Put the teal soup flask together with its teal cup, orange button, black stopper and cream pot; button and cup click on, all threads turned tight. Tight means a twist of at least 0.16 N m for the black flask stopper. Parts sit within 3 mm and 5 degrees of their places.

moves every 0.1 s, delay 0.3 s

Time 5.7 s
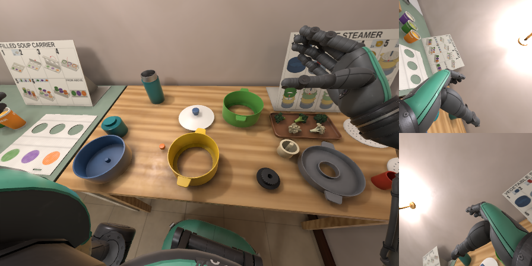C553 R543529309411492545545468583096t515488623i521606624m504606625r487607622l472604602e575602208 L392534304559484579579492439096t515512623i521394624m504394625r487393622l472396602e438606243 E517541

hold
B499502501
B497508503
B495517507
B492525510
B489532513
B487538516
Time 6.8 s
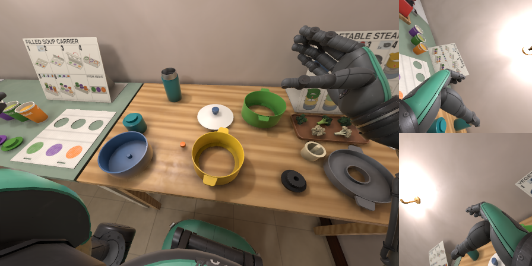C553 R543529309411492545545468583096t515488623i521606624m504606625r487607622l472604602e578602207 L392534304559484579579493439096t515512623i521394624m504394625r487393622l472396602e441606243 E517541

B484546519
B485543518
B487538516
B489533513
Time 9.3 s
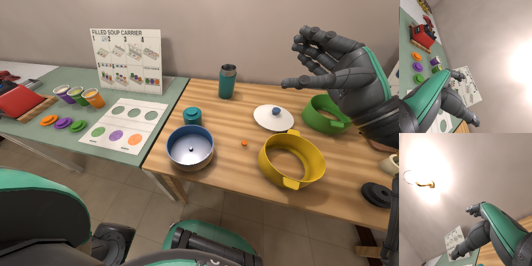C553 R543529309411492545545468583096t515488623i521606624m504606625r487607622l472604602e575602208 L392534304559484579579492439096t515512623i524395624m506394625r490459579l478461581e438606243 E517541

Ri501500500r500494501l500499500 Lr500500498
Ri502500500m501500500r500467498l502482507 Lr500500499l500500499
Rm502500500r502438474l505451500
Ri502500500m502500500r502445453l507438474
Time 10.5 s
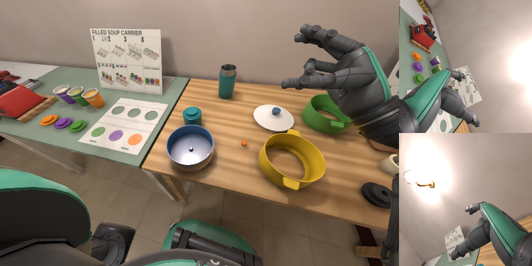C553 R543529309411492545545468583096t515488623i524605624m506606625r490540570l479538563e575602208 L392534304559484579579493439096t515512623i524395624m506394625r490460566l479461560e438606243 E517541

E425493
Rl500501499 E447495
Rr500501499
hold
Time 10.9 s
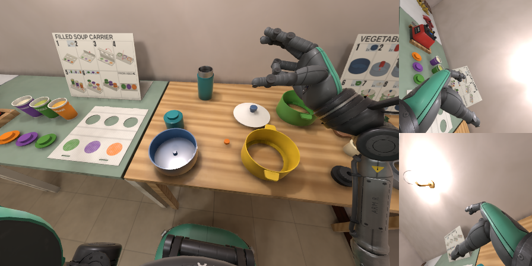C553 R527529316404492528529468590096t515488623i524605624m506606625r490540568l479538561e577602221 L379535283544484588589493455096t515512623i524395624m506394625r490460566l479461560e436606231 E506540

hold
hold
hold
hold
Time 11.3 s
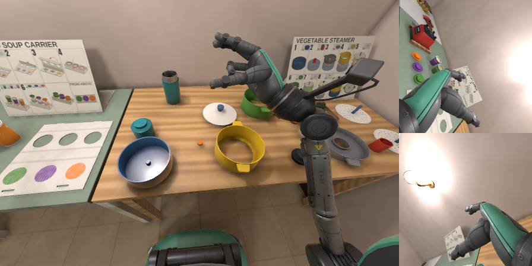C552 R511530319401492510512468594096t515488623i524605624m506606625r490540566l479539560e577603235 L371535260527484595595493471096t515512623i524395624m506394625r490460566l479461560e436606219 E496539

hold
L500499501
L500496504501501500500
L500492509502503501500
L500489515503504501500
L501485520504506501500
L503481525505507501500
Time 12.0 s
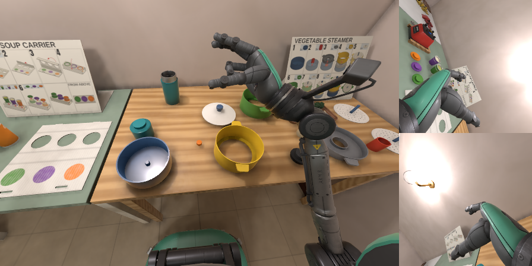C552 R510530319401492510512468594096t515488623i524605624m506606625r490540566l479539560e577603235 L371534261528483594595493470096t515512623i524395624m506394625r490460566l479461560e436606220 E495539

L506477530505508502500
L509473535505510502500
L512470538505511502500
L516468542505512503500
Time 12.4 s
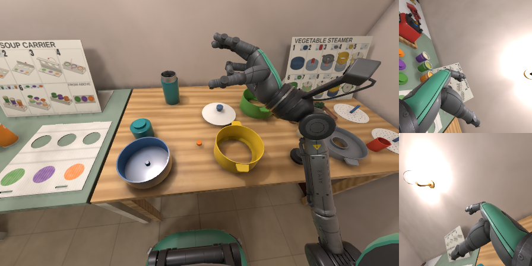C552 R510530319401492510512468594096t515488623i524605624m506606625r490540566l479539560e577603235 L372526271538477590592497461096t515512623i524395624m506394625r490460566l479461560e430605223 E495539

L522467545504512503500e474488514
L528467547502513504500e472485513
L533468548500513504500e471482515
L539470549499512505500e472480515
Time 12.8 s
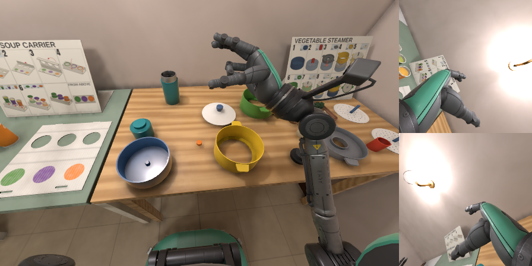C552 R510530319401492510512468594096t515488623i524605624m506606625r490540566l479539560e577603235 L379513288554473580584504445096t515512623i524395624m506394625r490460566l479461560e420601230 E495539

L544476549498512506500e473479514
L548481548496511507500e473477512
L550488547495510507500e472475510
L551496544494509508500e473473507
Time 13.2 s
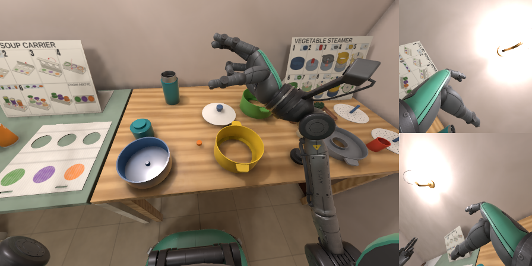C552 R510530319401492510512468594096t515488623i524605624m506606625r490540566l479539560e577603235 L398499311572479566569510428096t515512623i524395624m506394625r490460566l479461560e405592238 E495539

L550505541493507510500e474471505
L548513536492506511500e474469501
L543522532492505511500e475469498
L536529529492503512500e476469495
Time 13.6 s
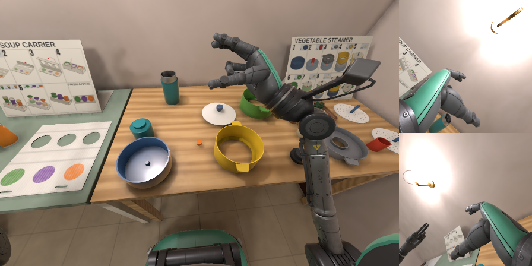C552 R510530319401492510512468594096t515488623i524605624m506606625r490540566l479539560e577603235 L418497327581492557558512419096t515512623i524395624m506394625r490460566l479461560e396583241 E495539

L527536525491502511500e478468493
L518541521491501510500e481469490
L509543517491500510500e483470489
L501544514491499509500e486472488
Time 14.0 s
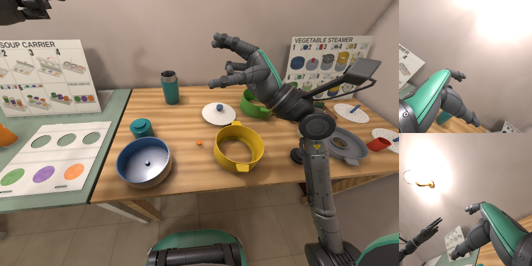C552 R510530319401492510512468594096t515488623i524605624m506606625r490540566l479539560e577603235 L436511342584516551550510414096t515512623i524395624m506394625r490460566l479461560e383566240 E495539

L494544511491498508500e488474488
L489540507492497507500e490476488
L485537504493496506500e492480488
L484532502494496505500e494483489
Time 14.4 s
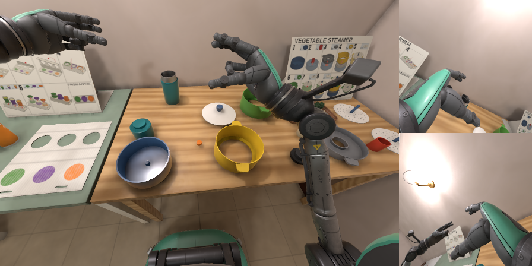C552 R510530319401492510512468594096t515488623i524605624m506606625r490540566l479539560e577603235 L438529348581532549550506413096t515512623i524395624m506394625r490460566l479461560e378557236 E495539

L484527501495497504500e495486490
L486521500496498503500e496489492
L489515499497498502500e498492495
L493509499498498501500e499495496
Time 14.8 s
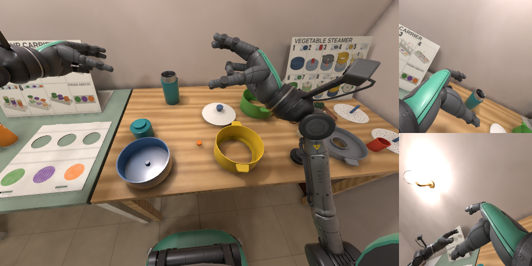C552 R510530319401492510512468594096t515488623i524605624m506606625r490540566l479539560e577603235 L432545350576543549554502416096t515512623i524395624m506394625r490460566l479461560e374548231 E495539

L497505499e500498499
Le500499500
hold
R500499500
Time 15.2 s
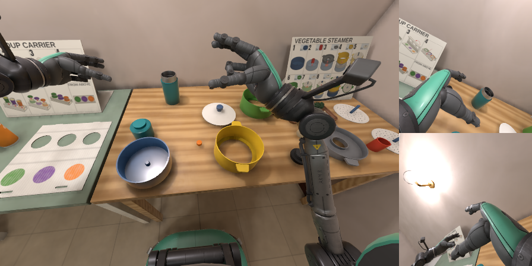C552 R510530319401492510512468594096t515488623i524605624m506606625r490540566l479539560e577603235 L427551350573547550556500417096t515512623i524395624m506394625r490460566l479461560e373545228 E495539

hold
hold
R501498499499499502500
R502496498498498504500
R504493498497497507500e505499500
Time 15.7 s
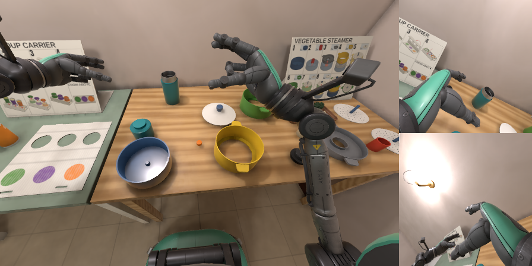C552 R510530319401492510512468594096t515488623i524605624m506606625r490540566l479539560e577603235 L427551350573547550556500417096t515512623i524395624m506394625r490460566l479461560e373544228 E495539

R506490497496495509500e509497501
R508488496494493512500e510497500
R510485496492492515500e510497499
R513483496490491518500e511496499
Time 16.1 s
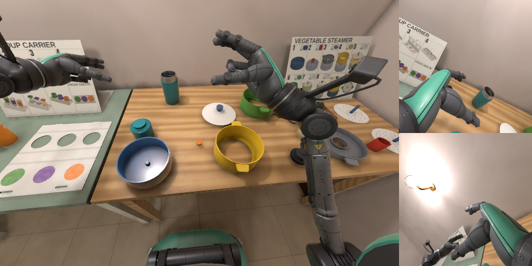C552 R512527318401484507511472595096t515488623i524605624m506606625r490540566l479539560e577603235 L427551350573547550556500417096t515512623i524395624m506394625r490460566l479461560e373544228 E495539

R517481497489490520500e513495499
R521480499487489523500e514494499
R524478500485487525500e515493499
R528478502484486527500e516493500
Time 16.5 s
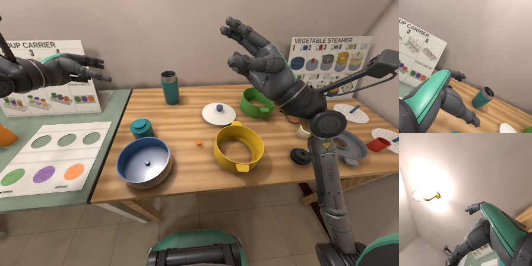C552 R517520316408461498504486599096t515488623i524605624m506606625r490540566l479539560e582601235 L427551350573547550556500417096t515512623i524395624m506394625r490460566l479461560e373544228 E495539

R532479505482485529500e516492499
R535481509480484530500e517491499
R538482513478484532500e517489499
R540486517477483534500e518488499
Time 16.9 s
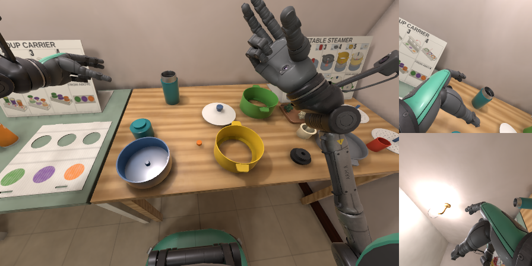C552 R529509316431428494485506599096t515488623i524605624m506606625r490540566l479539560e589598235 L427551350573547550556500417096t515512623i524395624m506394625r490460566l479461560e373544228 E495539

R541490520476483535500e518487500
R541495524474483535500
R539500526473482536500
R536506527473483537500
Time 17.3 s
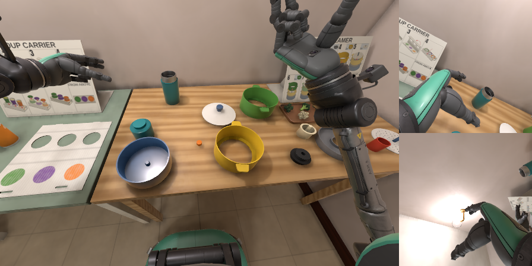C552 R550501324479403514449523583096t515488623i524605624m506606625r490540566l479539560e599591234 L427551350573547550556500417096t515512623i524395624m506394625r490460566l479461560e373544228 E495539

R532512527472484537500e516485499
R528518526471485537500e516483499
R523523524470486537500e516482499
R518526521469487537500e516482500
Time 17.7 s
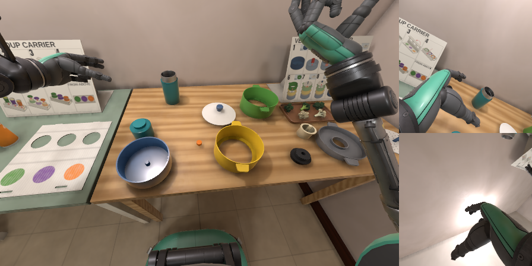C552 R566502335518413546422517561096t515488623i524605624m506606625r490540566l479539560e605586234 L427551350573547550556500417096t515512623i524395624m506394625r490460566l479461560e373544228 E495539

R513529517469489537500e515481501
R510533512468491539500e515480500
R508535506466494541500e514479500
R507536499464498541500e512480500
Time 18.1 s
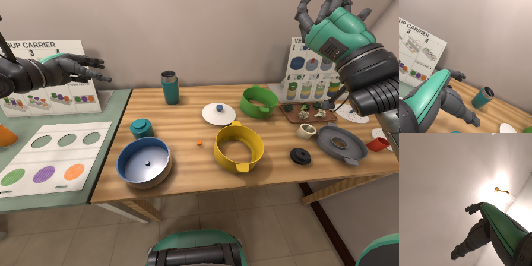C552 R577516348542468585409486539096t515488623i524605624m506606625r490540566l479539560e614576234 L427551350573547550556500417096t515512623i524395624m506394625r490460566l479461560e373544228 E495539

R506533492466503538500e510481500
R506529488469507535500e509484500
R506524485473510531500e507486501
R506520484477512526500e506488500
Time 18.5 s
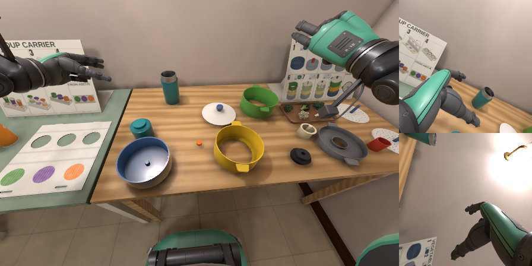C552 R580532349538531587423458548096t515488623i524605624m506606625r490540566l479539560e618570234 L427551350573547550556500417096t515512623i524395624m506394625r490460566l479461560e373544228 E495539

R506515483480514523500e505489500
R506512483483514520500e504490500
R506509485485513516500e504491500
R505508487487512514500e503493501
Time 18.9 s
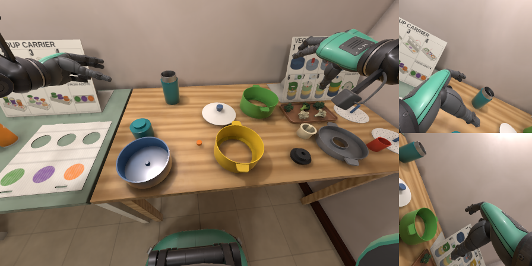C552 R582544341525574562453453575096t515488623i524605624m506606625r490540566l479539560e621564233 L427551350573547550556500417096t515512623i524395624m506394625r490460566l479461560e373544228 E495539

R504505488490511511500e502494501
R504505490492509508500e502495500
R503502493494507506500e502495500
R502502495496505504500e501496500
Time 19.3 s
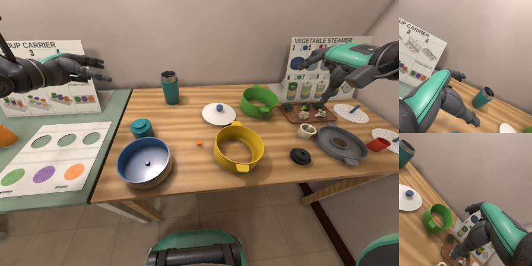C552 R584549334514590541479462590096t515488623i524605624m506606625r490540566l479539560e623561234 L427551350573547550556500417096t515512623i524395624m506394625r490460566l479461560e373544228 E495539

R501500497498502502500
R500500499
hold
hold
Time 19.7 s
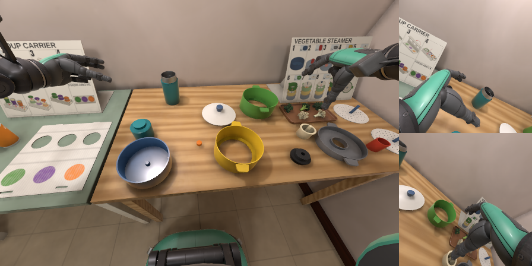C552 R585551331510594533491467594096t515488623i524605624m506606625r490540566l479539560e623560234 L427551350573547550556500417096t515512623i524395624m506394625r490460566l479461560e373544228 E495539

R508511501499500500500t500501500i500497501m500499500 L507506510
R518524503t500506501i500490501m500493500 L514513521
R525533505499500500500t500512501i500486501m500488500 L519519531
R529537506t500514501i500488500m500488500 L521520535500500501500
R530539505498501499500t500512500i500490500m500488500 L523522535
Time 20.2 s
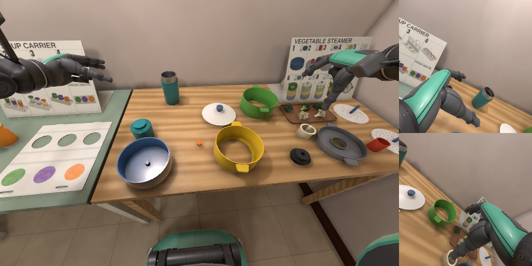C552 R586553331509594533491468594096t515488623i524605625m506606625r490540566l479539560e623561233 L428552352573546550556500417096t515512623i524395624m506394625r490460566l479461560e374547230 E495539

R530539505497501499500t500512500i500489500m500488500 L523523535
R529538505494500500500t500513500i500489500m500488500 L522525534
R529537506490500502500t500513500i500489500m500488500 L520528532
R526532506487500504500t500511500i500488500m500488500 L518532530
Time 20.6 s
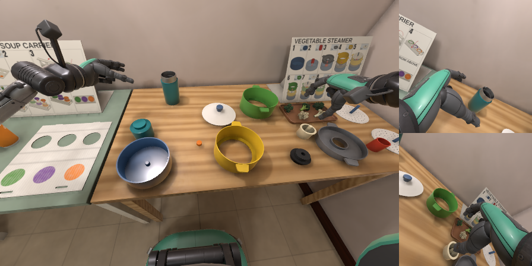C552 R598568333510595530492470595073t515503624i524589626m506592625r490540566l479539560e617572226 L437561365573547549556500417096t515512623i524395624m506394625r490460566l479461560e382560245 E495539

R522527506485500505500t500509500i500489500m500488500 L517534528500499500500e524512521
R518521505486500505500t500508500i500494500m500495500 L514531523
R515517503489501504500t500503500i500497500m500495500 L510524518
R509509501494501502500t500503500 L505514510
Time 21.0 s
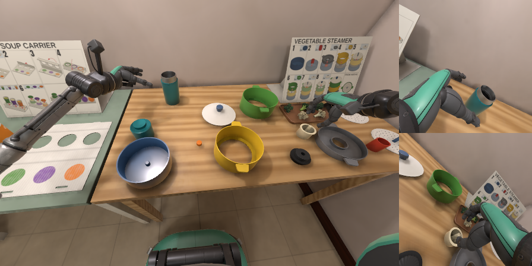C552 R611586335505599514492487599040t515519624i524572626m506575625r490540566l479539560e619570227 L447575381573547549555500417096t515512623i524395624m506394625r490460566l479461560e397569260 E495539

R504503500498500501500t500503499i500497499m500497499e503494502 L502506503
Rt501513497i499493498m500493498r500500497l500500498 L500501500
R500500500500500500500t500501500i500501500m501500500r501500500l500499500
Ri500503501m500501501r500500501
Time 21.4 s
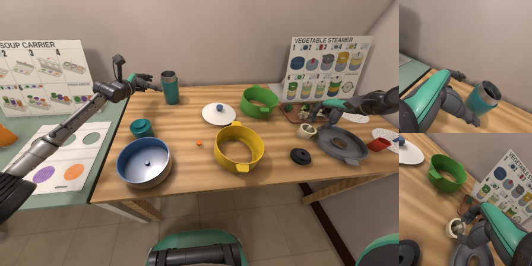C552 R616592336500600500493500600029t515524624i524568626m506569625r490540566l479539560e620566231 L451583387573547549556500417096t515512623i524395624m506394625r490460566l479461560e402571263 E495539

Rm500503501r500500501 L500500500
Ri500501500 L500500500
hold
hold
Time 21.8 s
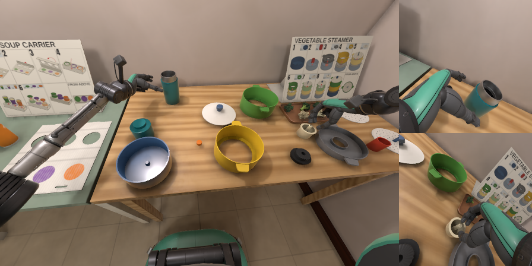C552 R617592336500600500493500600023t515529624i524567625m506567625r490540566l478539559e621565231 L451583388573547550556500417096t515512623i524395624m506394625r490460566l479461560e402571263 E495539

R497505503t500505500i500495500m500495500 L510502504
R495511505 L519505509499500500500t500497501i500506501m500503500
R497512504t500505500i500495500m500495500 L523509513t500495501i500508501m500505500
R499509502t500504500i500495500m500495500 L522511513i500507501m500505500
R500505500t500504500i500495500m500495500 L518510511t500495501i500505500m500505500
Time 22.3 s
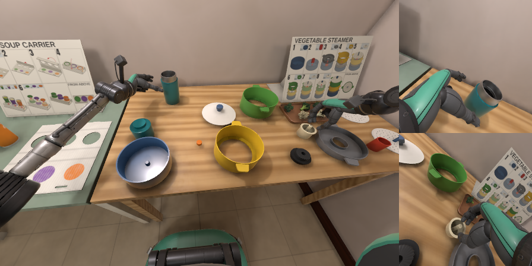C552 R616593337500600500493500600025t515527624i524567625m506567625r490540566l478538560e621565231 L453584389573547550556500417096t515512623i524395624m506394625r490460566l479461560e403571264 E495539

Rt500504500i500495500m500495500 L514509509t500494500i500505500m500505500
Rt500504500i500495500m500495500 L511507507m500505500
Rt500504500i500495500m500495500 L508505505t500496500i500504500m500505500
Rt500499500i500494500m500499500 L504503503t500495500i500505500m501505500
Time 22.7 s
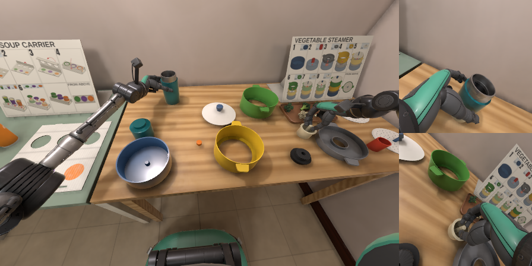C552 R615597338500600500493500600012t515533624i524560626m506560625r490540566l478538560e621565231 L462588394573547549556499417091t515507624i524403626m506399625r490460566l479461560e412573270 E495539

Rt500503499i499498499m500498499 Lt500495500m501505500
Rt501510497i499497498m500495497r500500498l501501499 Lt500495500i500499500m500505500
Rt501516495i499496498m500493497r500500497l501501497 Lt500501500m500505500
Rt501512496i499496498m500495497r500500497 Lt500497500i500502500m500501500
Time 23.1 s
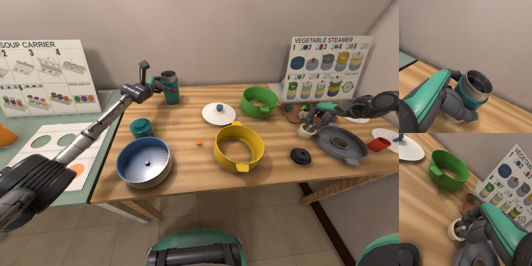C552 R615597338500600500493500600005t515535625i524554626m506556626r490540566l478538560e621566231 L466590396573547549556500417079t515501624i524409625m506406625r490460566l479461560e416573272 E495539

Rm499494497r500500497l501500497 Lt500490501i499506500m500504500r500499498l500500499
Rt500510497r500500497 Lt500483500i499509500m500506499r500500497l500500497
Rr500500497l500500498 Lt500481500m500508499r500500497l501500497
Li500509500r500500497
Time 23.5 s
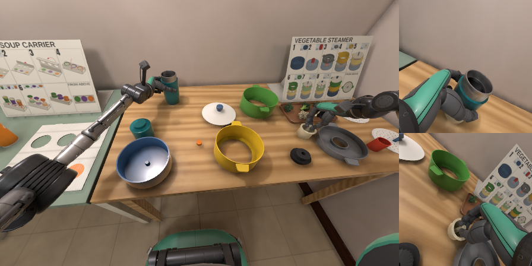C552 R615597338500600500493500600003t516537624i524554625m507556625r490540563l479539557e621566231 L466590396573547549556500417076t515500624i524409625m507409625r490460566l479461560e416573272 E495539

Rr500500497l500500498 Lm500509499r500500497l501499498
Lr500500497l500500498
Rr500501497l500501498 Lr500500497l500500498
L501498498500501500500t501478499i499511500m499510499r500500497l500500498
